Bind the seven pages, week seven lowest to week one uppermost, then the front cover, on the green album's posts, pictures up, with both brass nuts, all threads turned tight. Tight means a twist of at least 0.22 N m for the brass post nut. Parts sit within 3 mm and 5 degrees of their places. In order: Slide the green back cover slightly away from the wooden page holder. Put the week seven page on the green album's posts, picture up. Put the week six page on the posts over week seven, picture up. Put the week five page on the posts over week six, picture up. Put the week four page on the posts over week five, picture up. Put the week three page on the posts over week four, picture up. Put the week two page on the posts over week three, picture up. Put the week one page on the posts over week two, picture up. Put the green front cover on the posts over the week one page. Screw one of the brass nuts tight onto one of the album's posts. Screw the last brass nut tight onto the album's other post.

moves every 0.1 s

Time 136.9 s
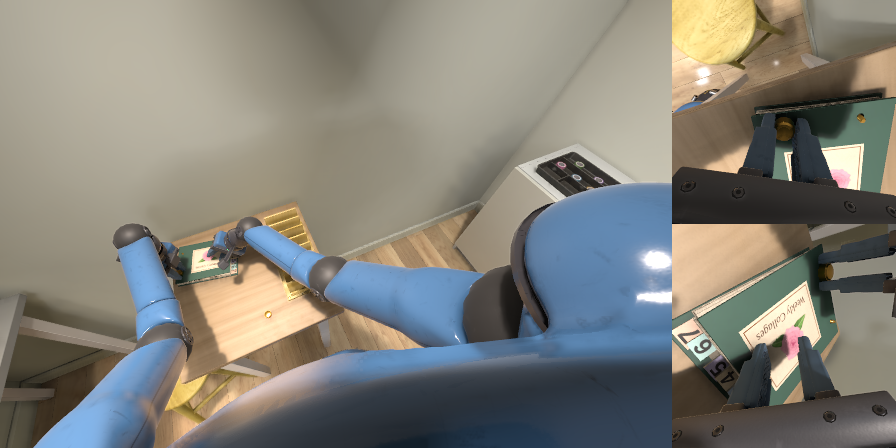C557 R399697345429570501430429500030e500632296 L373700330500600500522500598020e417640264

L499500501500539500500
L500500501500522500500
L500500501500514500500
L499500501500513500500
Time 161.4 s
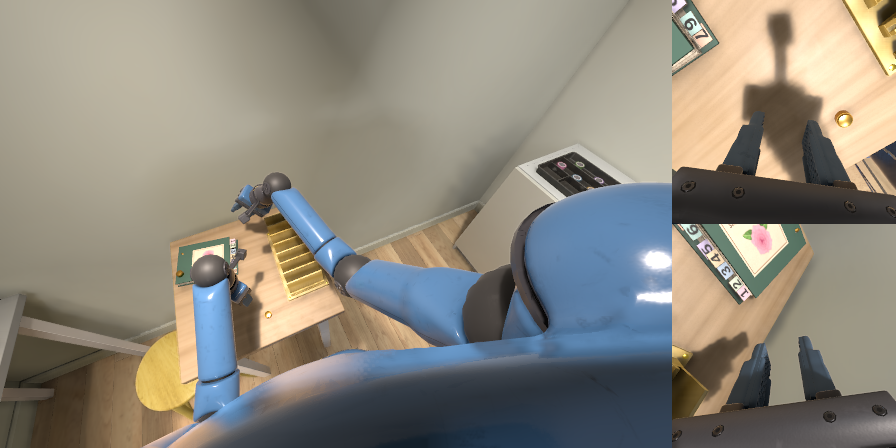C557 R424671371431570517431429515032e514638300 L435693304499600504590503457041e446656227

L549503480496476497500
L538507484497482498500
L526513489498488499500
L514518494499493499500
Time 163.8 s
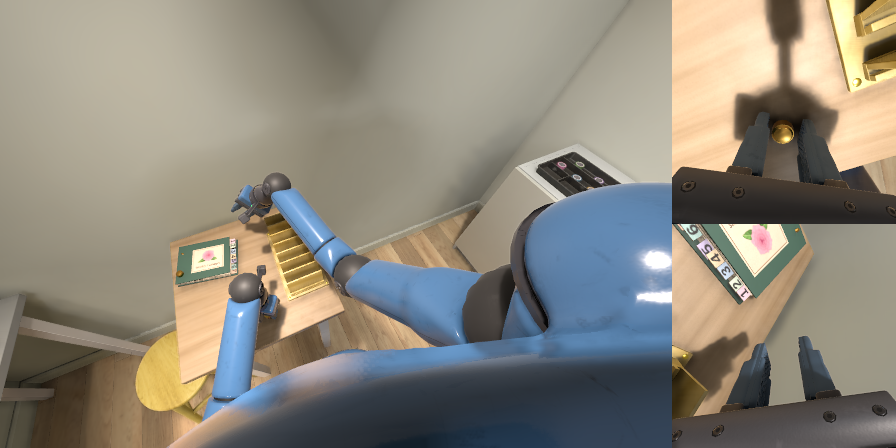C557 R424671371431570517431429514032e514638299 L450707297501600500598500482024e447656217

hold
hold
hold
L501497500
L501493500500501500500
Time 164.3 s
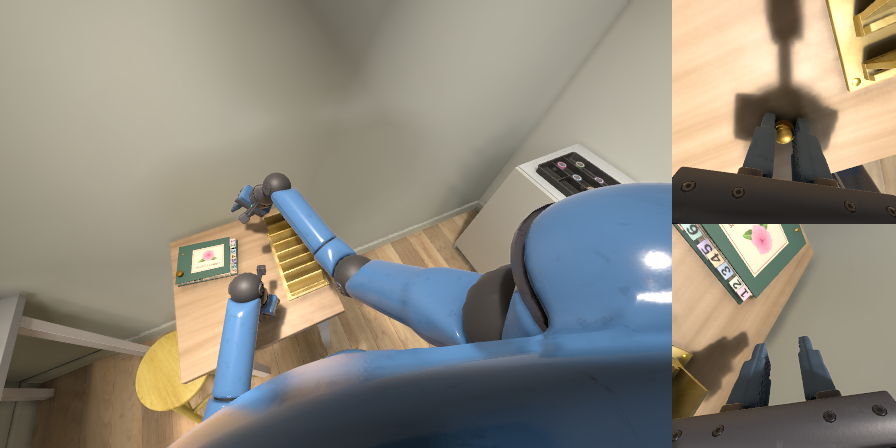C557 R424671371431570517431429514032e514638299 L450706297501600500598500482020e447656218

L500486500500502500500
L499480501500503500500
L493478505501503500500
L486480510502503501500
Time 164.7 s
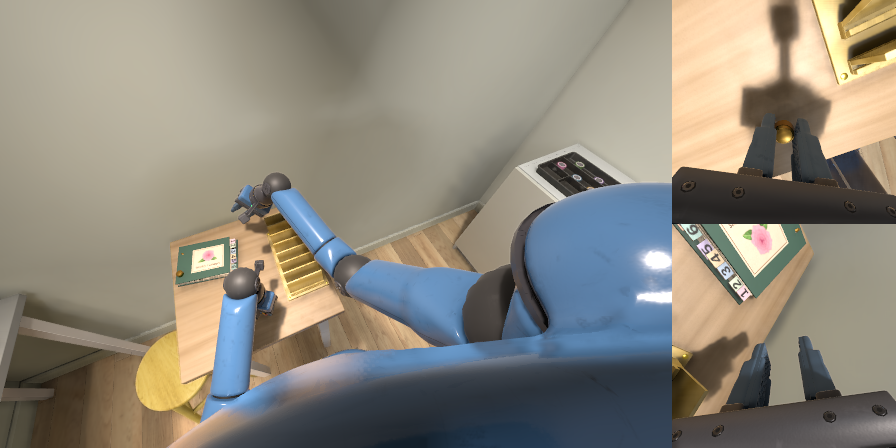C557 R424671371431570517431429514032e514638299 L449698298501600501598500478020e447656219

L474486517503501501500
R499500499 L463491524504500501500
R496502497500499500500 L454495529505500502500
R492506494500498500500 L448497531506500503500
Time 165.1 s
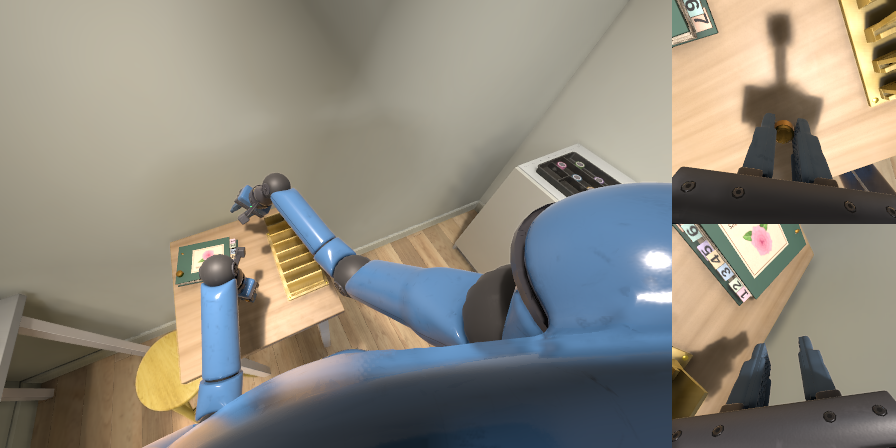C557 R423671371430570516431429514032e514638299 L434694309499600507597502477020e446656228

R486511489499497500500 L446498532506501503500
R480516483499495500500 L446498532505502504500
R476520478500494500500 L446498532504503505500
R475523474500494500500 L447499532503504504500
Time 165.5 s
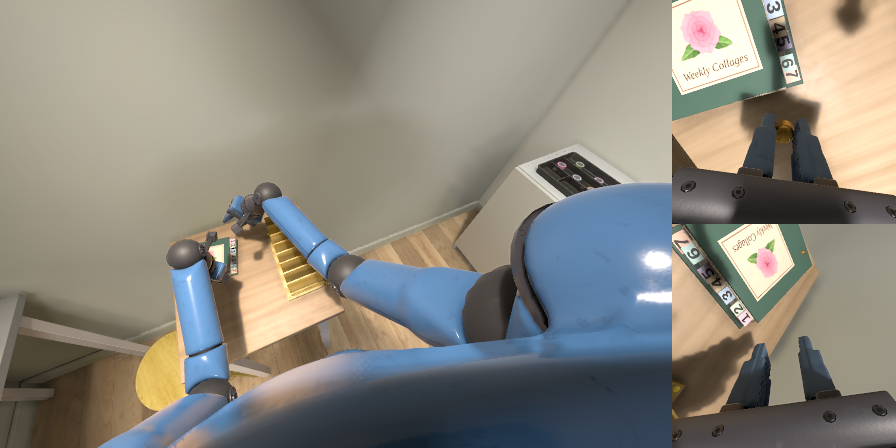C557 R415678364430570511431429510032e510636299 L410693323495599514596509474020e440653241

R476524472500494500500 L447499532501505503500
R477524471500494500500 L448499532499506503500
R480523472500494500500 L449500533497507502500
R483522474499495500500 L451501532495507500500
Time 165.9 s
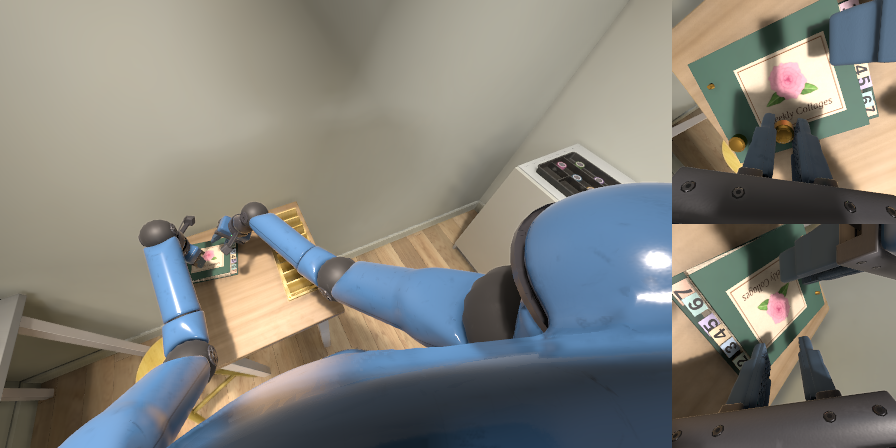C557 R405688353429570505430429504032e505634296 L390693336493599514594511467020e427645259

R488518481500497499500 L458499527493506498500
R493513487500498499500 L465497521492506497500
R496511492500498500500 L474495514493505497500
R499510496 L484494508495503497500
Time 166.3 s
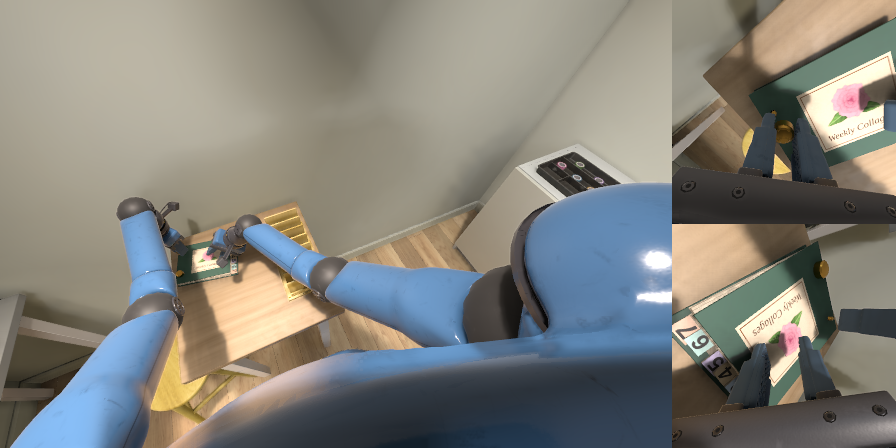C557 R400696345430571501429430501032e501632296 L372692348498600502590503457020e414628277

R501508499 L492495503497502498500
R501509499
R501510499
R501511499
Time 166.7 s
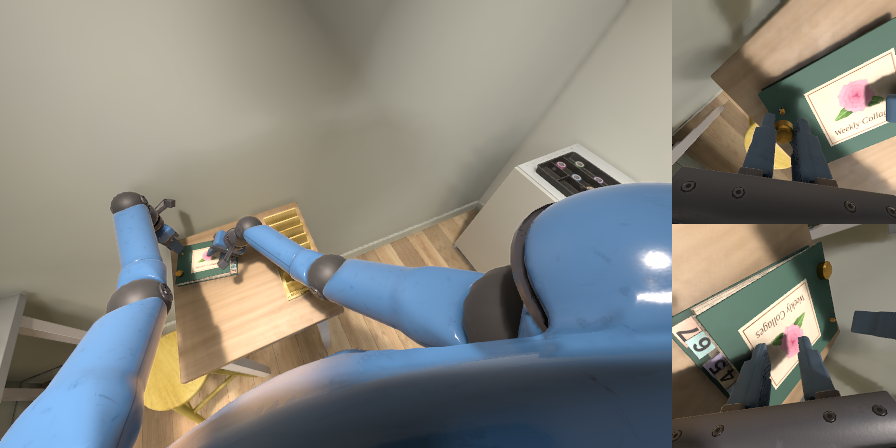C557 R399697346429570501430429500031e499631297 L369691349500600500589500455020e410623282

hold
hold
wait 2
L498502502
L497503503
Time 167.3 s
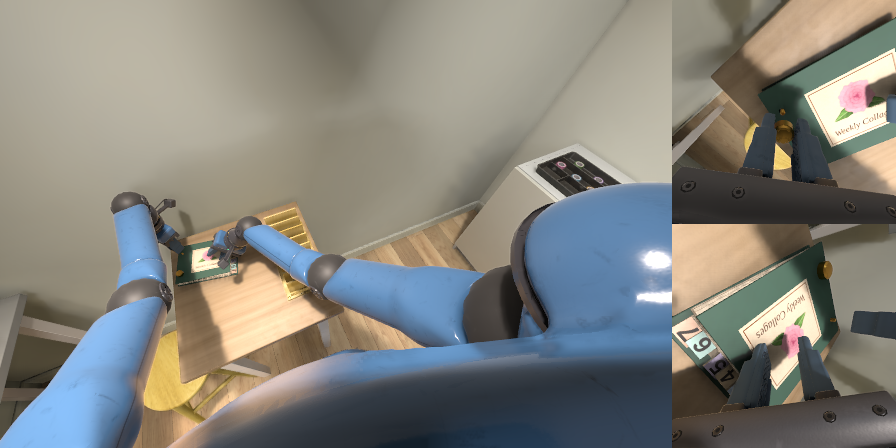C556 R398694350429570500430429499030e499628304 L367688352500600500590500457020e410619286

hold
hold
L499505502
L499509502
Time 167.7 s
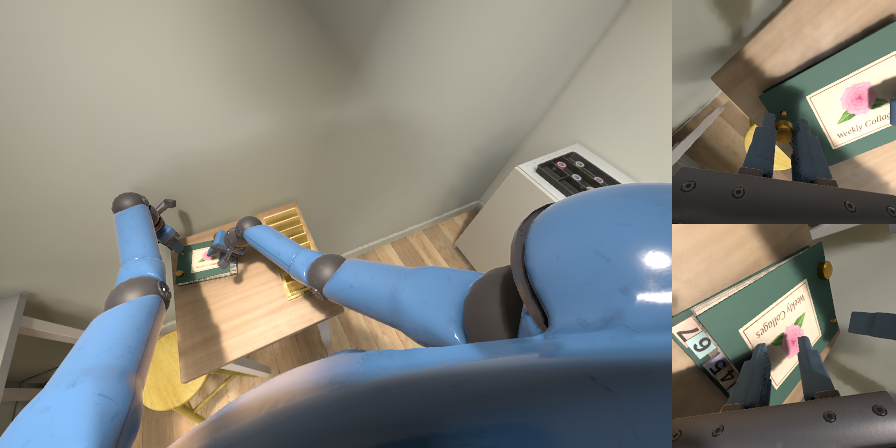C556 R398694350429570500430429499030e499628304 L367689353500600500590500457020e409618287

L499513503
L500515503
L500513503
L499510502
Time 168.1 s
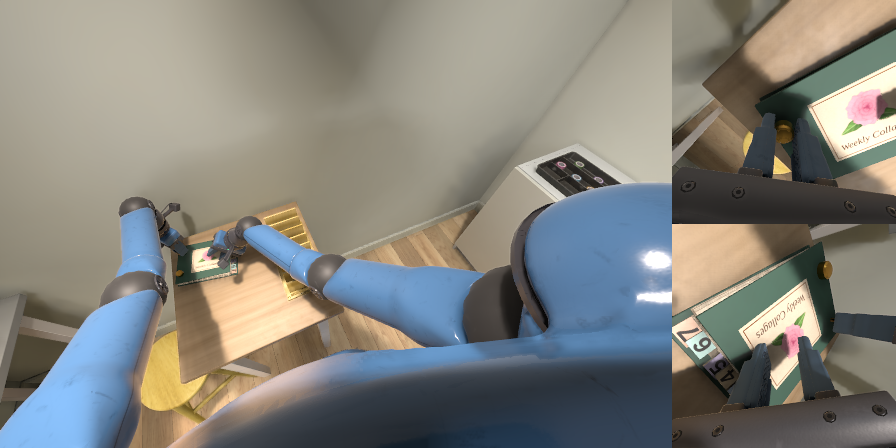C557 R399697346429570501430429500030e499631297 L369698350500600500589500455020e409619284

L498508501
L498507501
L499505501
L499504502
